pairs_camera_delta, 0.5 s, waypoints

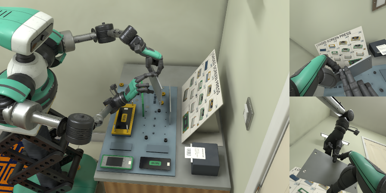R 36 -60 1344, 98 -12 19, 6 -66 -75, 96, tips 15 -12 123, 24 105 124, 6 106 125, -10 40 66, -21 39 60. L 46 -102 1336, 6 85 52, -97 17 -18, 0, tips 15 -38 124, 23 -53 126, 7 -53 125, -10 -43 56, -22 -42 51. Base. Camera 1080, -2 -75 -66

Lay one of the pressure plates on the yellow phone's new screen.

R: position x=+6 y=-1 z=+1 thumb thumb_x=+0 thumb_y=+0 thumb_z=+0 index index_x=+0 index_y=-1 index_z=+0 middle middle_x=+0 middle_y=-1 middle_z=+0 ring ring_x=+0 ring_y=+0 ring_z=-1 little little_x=+0 little_y=+0 little_z=+0 | L: position x=+0 y=-1 z=-1 rotation rx=-0.1 ry=+0.0 rz=+0.0 thumb thumb_x=+3 thumb_y=-19 thumb_z=-7 index index_x=-2 index_y=+11 index_z=-4 middle middle_x=-1 middle_y=+8 middle_z=-4 ring ring_x=+0 ring_y=+0 ring_z=+0 little little_x=+1 little_y=+0 little_z=+0 | base forward=+0 left=+0 turn_left=+0.0
